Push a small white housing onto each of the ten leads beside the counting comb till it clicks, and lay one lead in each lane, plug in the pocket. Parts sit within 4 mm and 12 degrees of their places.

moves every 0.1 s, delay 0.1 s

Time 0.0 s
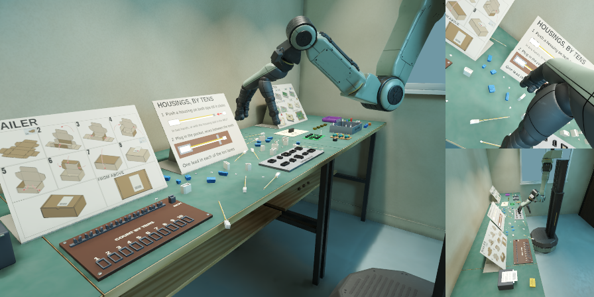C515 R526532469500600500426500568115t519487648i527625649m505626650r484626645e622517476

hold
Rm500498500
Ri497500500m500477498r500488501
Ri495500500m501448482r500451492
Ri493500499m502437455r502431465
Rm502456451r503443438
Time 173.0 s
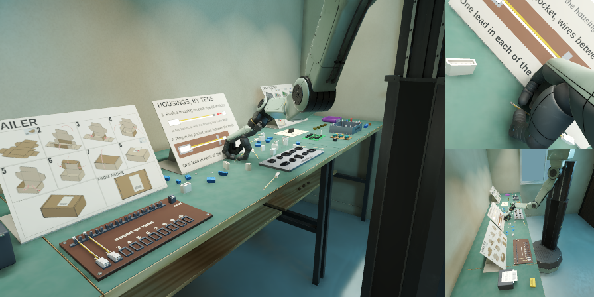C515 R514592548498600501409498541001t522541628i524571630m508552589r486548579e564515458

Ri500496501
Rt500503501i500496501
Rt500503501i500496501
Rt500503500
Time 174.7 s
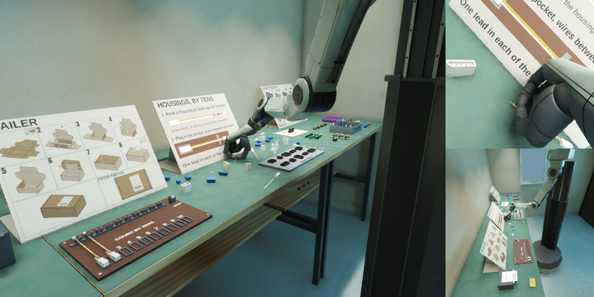C515 R515590547498600501409498541000t523549628i526563630m508553577r486550570e564515457

R500452499m500501499r500501498
R497454491499504499500
R493468478499511499500
R490480468499516500500
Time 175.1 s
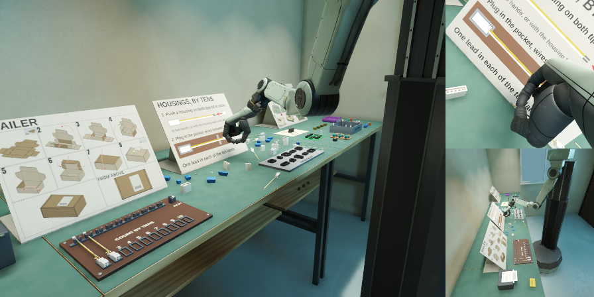C515 R514571545499600501411498545000t523549628i526563630m508554576r486551567e565517453

R488488462499518500500
R487495458500520500500
R486500456500522500500
R486501457499522500500
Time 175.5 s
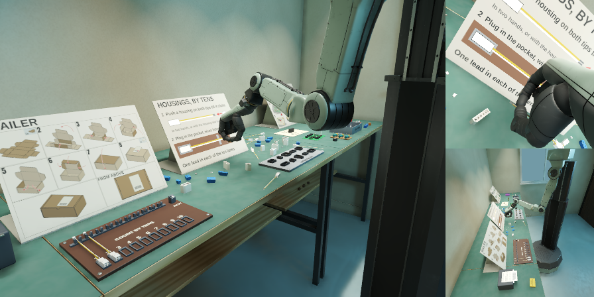C515 R508567528499600501428498569000t523549628i526563630m508554576r486551567e566523434

R487500459500520500500
R488500460500519500500
R488501460499519500500
R488501461499520500500
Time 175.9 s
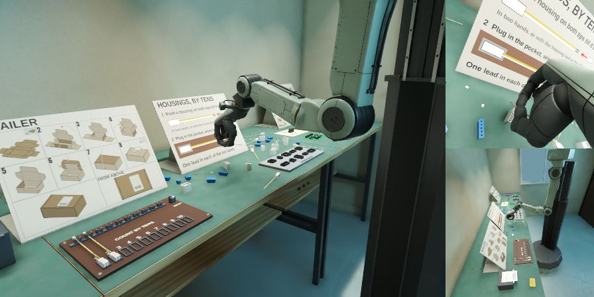C515 R502567510499600502453498588000t523549628i526563630m508554576r486551567e571525418

R488500462500520500500
R487500461500519500500
R487501460499520500500
R487501459499521500500
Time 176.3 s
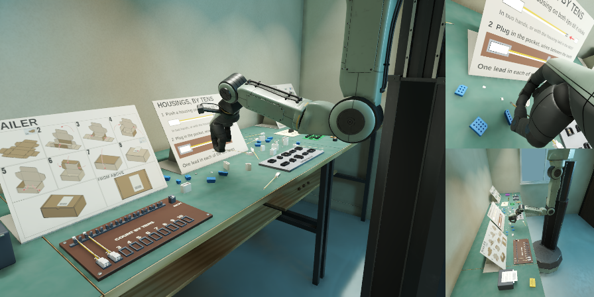C515 R496567495500600503478497598000t523549628i526563630m508554576r486551567e575525413

R486501457499522500500
R485501455498522499500
R484501453498523499500
R483503449498526500500
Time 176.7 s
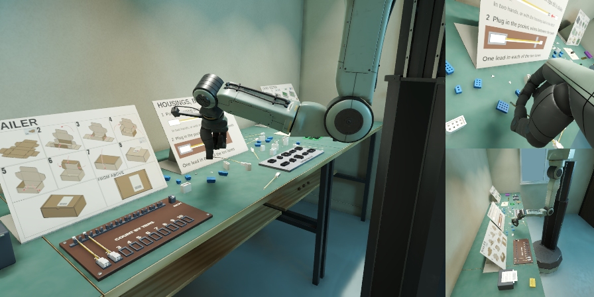C515 R489567473500600503516497599000t523549628i526563630m508554576r486551567e571525415

R484510450498525499500
R488523463498518499500
R492533478498511499500
R497531491497505499500
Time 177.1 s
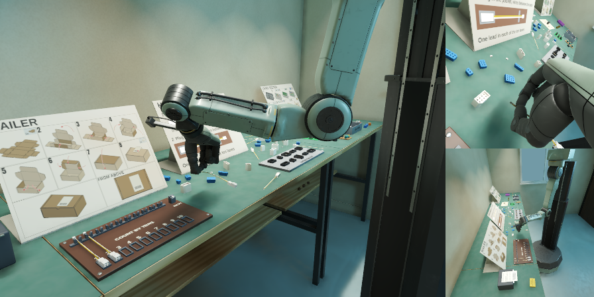C515 R482574455500600504546496589000t523549628i526563630m508554576r486551567e558524416

R500522498
R500511500
hold
R500499500
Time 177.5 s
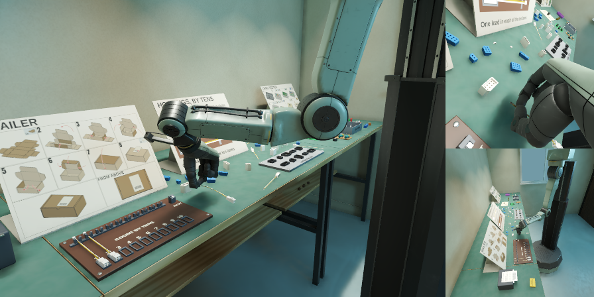C515 R482582454501600502548498587000t523549628i526563630m508554576r486551567e556523416

hold
R500503500
R500513500
R500522500
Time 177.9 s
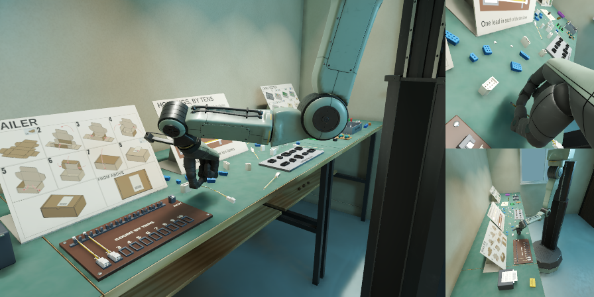C515 R482583454501600501548498587000t523549628i526563630m508554576r486551567e556523416

R500522500
R500517500
R501509500
hold
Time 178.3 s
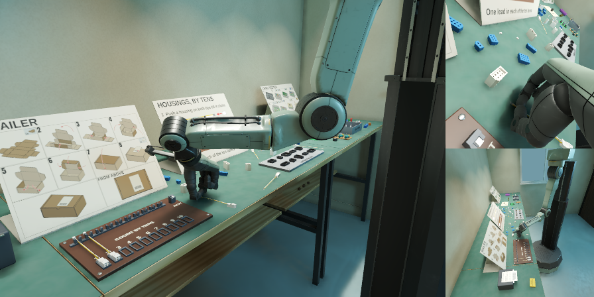C515 R482592454501600501548498588000t523549628i526563630m508554576r486551567e555523416

hold
hold
Rt500503498i500496498r500501500
Rt500501500i500499500r500501500
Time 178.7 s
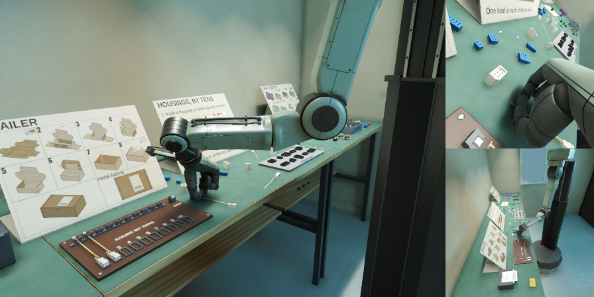C515 R482592454501600501548498588000t523549628i526563630m508554576r486551567e555523416

Rt500499500i500501500r500499500
Rr500499500
Rt500498500i500502500
Rt500496500i499505500m500499505r500499505
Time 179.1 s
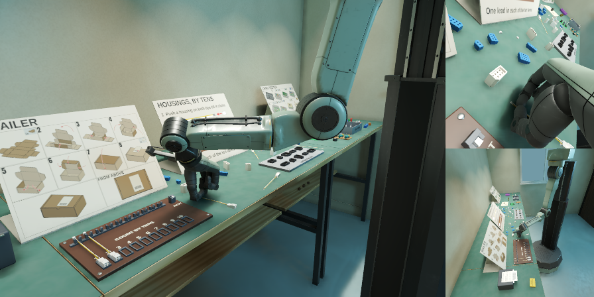C515 R482592454501600501548498588000t522548628i526565630m508554576r486550567e555523416

Rt500492501i499508500m500500507r500498507
Rt500493500i499507500m500500507r500498509
Ri499504500m500500507r500499507
Rm500499506
